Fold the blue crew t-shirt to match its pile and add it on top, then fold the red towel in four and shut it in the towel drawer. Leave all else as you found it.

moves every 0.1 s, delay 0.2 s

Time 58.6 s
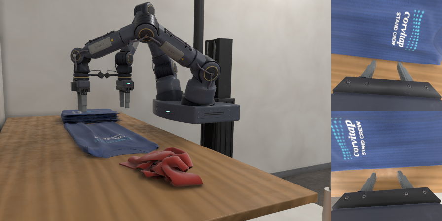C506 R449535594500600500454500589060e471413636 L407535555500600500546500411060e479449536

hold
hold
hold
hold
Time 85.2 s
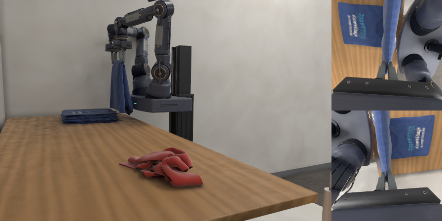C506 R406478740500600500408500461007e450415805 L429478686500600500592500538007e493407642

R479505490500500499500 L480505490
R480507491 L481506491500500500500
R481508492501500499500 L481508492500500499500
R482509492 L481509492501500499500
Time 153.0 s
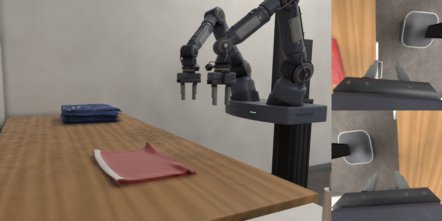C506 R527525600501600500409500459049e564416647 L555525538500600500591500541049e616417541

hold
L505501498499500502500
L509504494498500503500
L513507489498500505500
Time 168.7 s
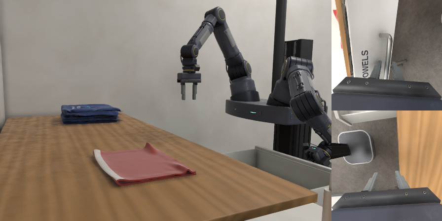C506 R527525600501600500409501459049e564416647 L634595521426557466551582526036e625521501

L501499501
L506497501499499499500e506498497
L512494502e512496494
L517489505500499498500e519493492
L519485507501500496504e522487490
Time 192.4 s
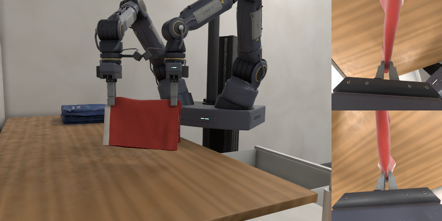C506 R456519477501600500492500400008e465427548 L506519472500600500509500600011e568419497

R505497516500515500500 L499498492500515500500
R506498515500515500500 L499498491500515500500
R507498515501515500500 L498499491500514500500
R507498515500515500500 L497499491500514500500
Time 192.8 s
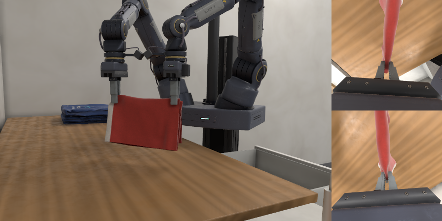C506 R458518483501600500472500404008e467423553 L506518468500600500530500596011e569420495

R506499513500513500500 L497499492500513500500
R505499511500511500500 L497498493500511500500
R504499508501509500500 L497499495500508500500
R504499506500507500500 L498499497499506500500
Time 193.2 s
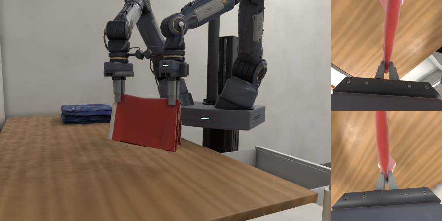C506 R460518488501600500454500411008e469420556 L505518465500600500547500588011e568423492

R503499503500504500500
hold
hold
hold
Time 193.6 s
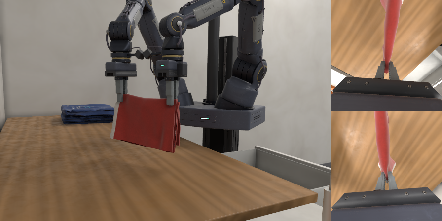C506 R461518490501600500447501415008e470419557 L504517463500600499553500585012e568423491

R500499501
hold
B497504498
B492509494
B486515490
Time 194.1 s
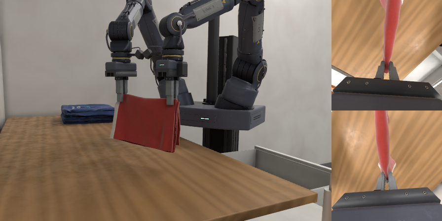C506 R461518490501600500447501415008e470419557 L504517463500600499553500585011e568423491

B481521487
B476527483
B472531480
B468536476
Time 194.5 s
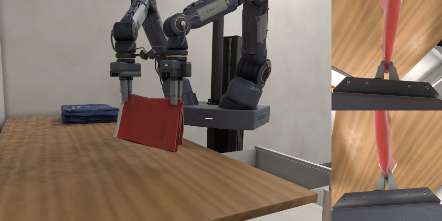C506 R467518494501600500445501417008e480419562 L509517466500600499556501583012e576423493

B465541474
B461545471
B457550468
B455552467
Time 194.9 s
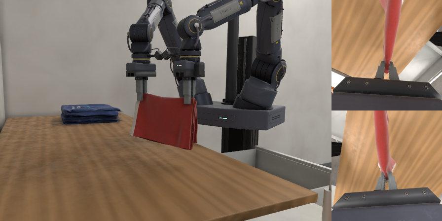C506 R481518503501600500439501421008e500419570 L521517472500600499561500579012e590423494

B453554466
B451556464
B451557463
B449559462
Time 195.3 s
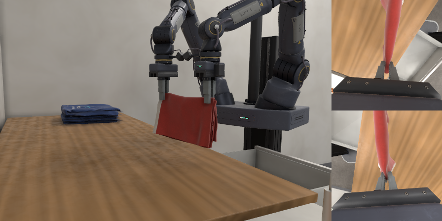C506 R503518514501600500432501427008e527419579 L539517480500600499568501573012e610423495

B450558463
B451557464
B453555465
B454553466
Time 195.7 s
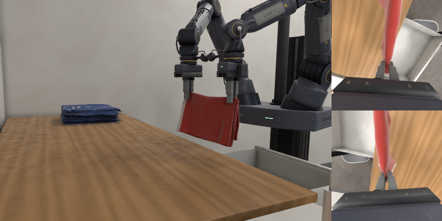C506 R527518524501600500425501434008e558419586 L559517486500600499576501565012e631423493

B456551468
B459547470
B462544472
B466538475
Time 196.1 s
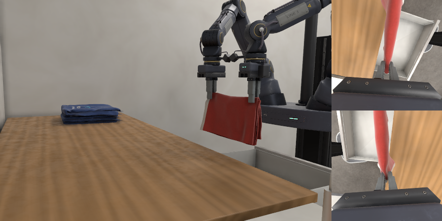C506 R549518530501600500419501442008e586419589 L578517489500600499582501558011e650423490

L499500501 B469534478
B475528482
B480523485
B484518488
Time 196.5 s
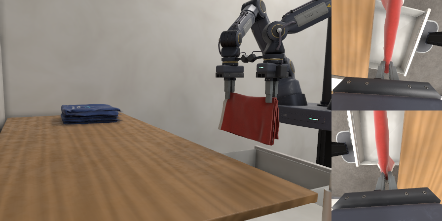C506 R566518533501600500415501448008e605419589 L592517491500600499585501552011e663423487

B489512492
B494506496
hold
hold
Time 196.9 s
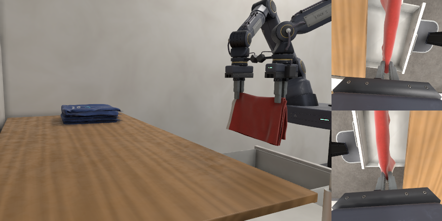C506 R573518534501600500413501450008e613419589 L598518491500600499587501549011e668423485

hold
hold
hold
hold
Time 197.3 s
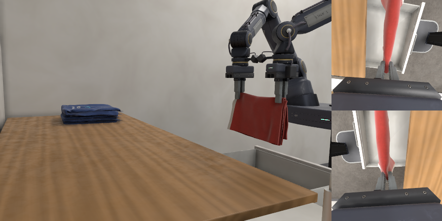C506 R573518535501600500413501450008e613419589 L598518491500600499587500549011e668423485

hold
hold
hold
hold
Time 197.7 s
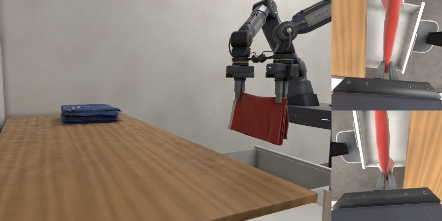C506 R573518535501600500413501450008e613419589 L598518491500600499587501549011e668423485

hold
hold
hold
hold
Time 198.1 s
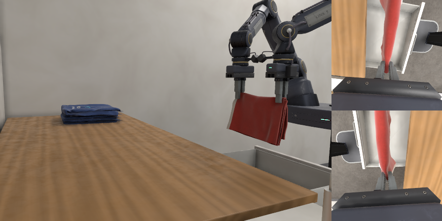C506 R573518535501600500413501450008e613419589 L598518491500600499587501549011e668423485

hold
hold
hold
hold
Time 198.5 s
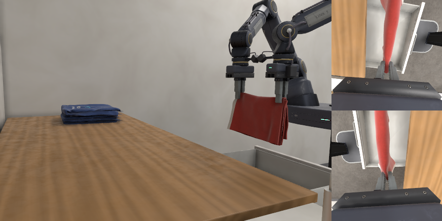C506 R573518535501600500413501450008e613419589 L598518491500600499587500549011e668423485

hold
hold
hold
hold
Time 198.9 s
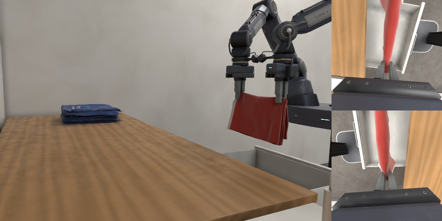C506 R573518535501600500413501450008e613419589 L598518491500600499587501549011e668423485

hold
hold
hold
hold
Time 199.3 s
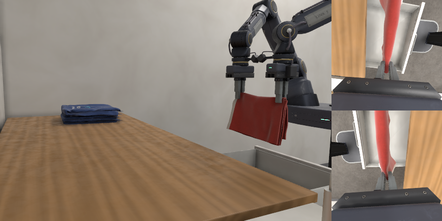C506 R573518535501600500413501450008e613419589 L598518491500600499587501549011e668423485

hold
hold
hold
hold
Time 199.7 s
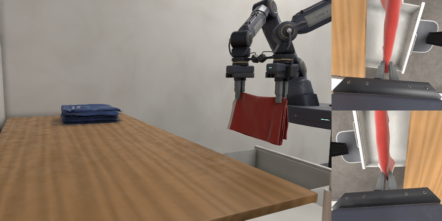C506 R573518535501600500413501450008e613419589 L598518491500600499587500549011e668423485

hold
R502501498500501501500 L501501498
R502502495499501502500 L502502495499501501500
R504503492499501503500 L502504491499501503500
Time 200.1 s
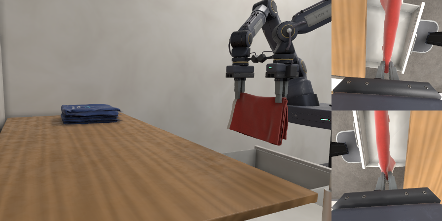C506 R573518534501600500413500450008e613419589 L598518491500600499587501549011e668423485

R505504490498502503500 L503504489498501504500
R506506487498502504500 L504507485498501504500
R505508484497502506500 L504508483497501505500
R505510484497502506500 L503510482497501506500
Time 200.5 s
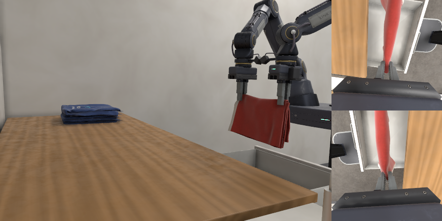C506 R575520530496600498412496452008e614419587 L599520486495600497588506548011e670423484

R506511484497502506500 L503511482497502506500
R505512486496502507500 L502512484497502506500
R504513487496502508500 L502513485497502506500
R502515489496503508500 L500515488497502507500
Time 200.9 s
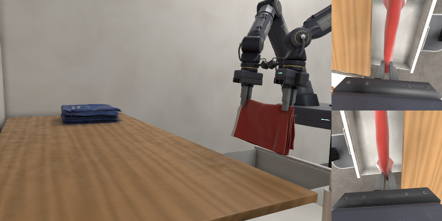C506 R577525523488599494412487454008e616420581 L600525479487599493588514545011e672423481

R501517492496503508500 L499518491496502508500
R499519496496502508500 L497519495496501508500
R498518498496500508500 L496519498496501507500
R497519500496500507500 L497519499496500507500
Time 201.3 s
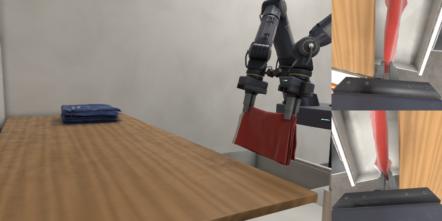C506 R577532520477597489413475458008e619421575 L599532474477597489587525542011e672424481

R498519500497500507500 L498519500497500506500
R497520499497500507500 L498519499497500506500
R497519499497500507500 L498520499497500506500
R497519499497500506500 L497520499497500506500
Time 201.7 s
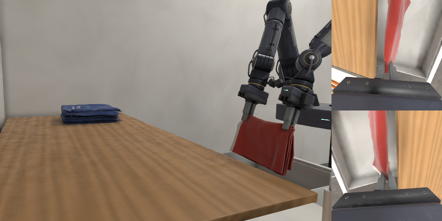C506 R576541519468594485416465459008e623424567 L597541474469594485584535541011e666425484

R497520499497500506500 L497520500497500506500
R496520499497501506500 L497519499497500506500
R495519499497501507500 L497519499497500506500
R494518498497500505500 L495517498497500504500
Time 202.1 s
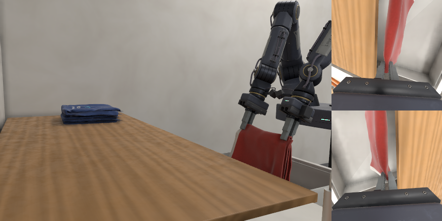C506 R574549518461590482419457461008e628429557 L596549473461590482581543539011e655427495

R492517497498500503500 L492516496498500503500
R490516496499500502500 L489516494499499502500
R488515495499500502500 L489516494
R488515495499500502500 L489515494499500501500
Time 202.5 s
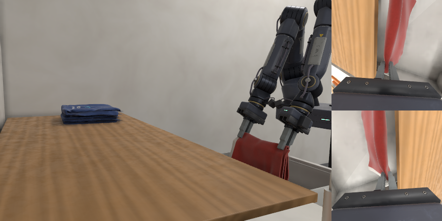C506 R571557517457588479421453462008e630437549 L593557472457588479579548538011e643435508

R489515495499500502500 L490515495499500502500
R493517497499500502500 L493517497
R496519499 L496519499499500501500
R502518501500500500500 L502518501500500499500
